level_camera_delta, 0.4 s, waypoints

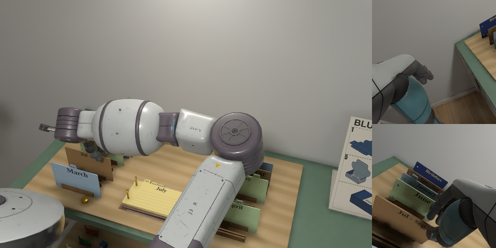R -268 850 965, 3 100 8, 35 -9 93, 14, tips 21 41 153, 34 75 155, 9 75 154. L -710 742 991, 0 100 0, -21 0 -98, 119, tips 21 13 152, 30 -130 154, 6 -130 154. Base. Camera 985, 0 61 80, 100 -1 0

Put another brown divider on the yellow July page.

R500517500500500500501t500500500m500501500 L500500500 B500500500
